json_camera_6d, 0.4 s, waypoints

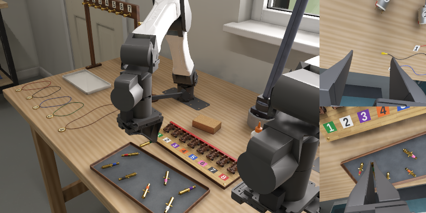R -15 85 840, -2 89 46, 60 38 -71, 5. L 227 190 543, 2 88 47, 65 35 -68, 75. Camera 550, -1 -87 -49
{"right": {"position": [-0.015, 0.085, 0.840], "rotation": [0.801, -0.262, 0.538, 0.598, 0.379, -0.706], "gripper": 0.005}, "left": {"position": [0.227, 0.190, 0.543], "rotation": [0.762, -0.321, 0.562, 0.647, 0.349, -0.678], "gripper": 0.075}}

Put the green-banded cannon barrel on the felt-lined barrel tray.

{"right": {"position": [-0.029, 0.121, 0.826], "rotation": [0.808, -0.260, 0.528, 0.588, 0.388, -0.710], "gripper": 0.000}, "left": {"position": [0.227, 0.190, 0.543], "rotation": [0.762, -0.321, 0.562, 0.647, 0.349, -0.678], "gripper": 0.075}}
